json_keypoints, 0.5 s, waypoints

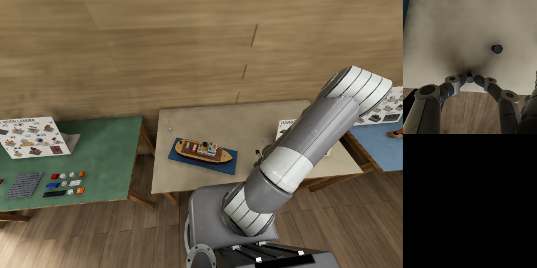R 279 -251 30, 0 -7 -100, 6 -100 7, 14, tips 0 -19 176, 30 125 157, 0 18 178, -30 124 157. Base. Camera 12 148 926, 57 -7 -82, -12 -99 0
{"arm": {"points": [278.6, -243.1, 149.9, 278.0, -234.2, 29.0, 280.0, -268.4, 31.3], "thumb": [0.0, -19.3, 175.8], "index": [30.3, 124.6, 156.6], "middle": [0.0, 18.3, 178.1], "ring": [-30.3, 124.1, 157.3]}, "base": [0.0, 0.0, 0.000]}

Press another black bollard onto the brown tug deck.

{"arm": {"points": [278.9, -243.0, 179.7, 278.7, -241.3, 59.3, 279.9, -261.2, 60.7], "thumb": [0.0, -4.8, 169.5], "index": [30.3, 113.9, 165.3], "middle": [0.0, -3.6, 168.3], "ring": [-30.3, 113.5, 165.9]}, "base": [-0.1, 0.0, 0.000]}
